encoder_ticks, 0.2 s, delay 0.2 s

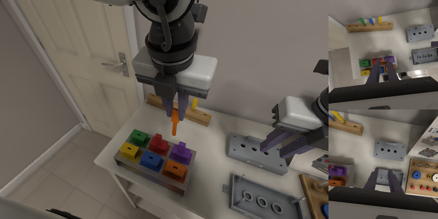R joints 117 51 -102 125 -82 86 -102, 404 -200 188, 20 -2 -98, -11 -99 0, 34. L joints 131 27 -102 117 -70 79 -102, 392 64 258, 28 -3 -96, -13 -99 -1, 21. Torso joints 388. Base. Camera 149 24 502, 70 21 -69, 28 -96 0
3383,2634,883,3465,1113,3024,888,34,3536,2360,892,3374,1250,2947,889,21,388,0,0,2048

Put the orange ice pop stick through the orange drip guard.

3383,2632,883,3465,1113,3024,890,34,3515,2313,886,3473,1208,2888,1040,16,388,0,0,2048
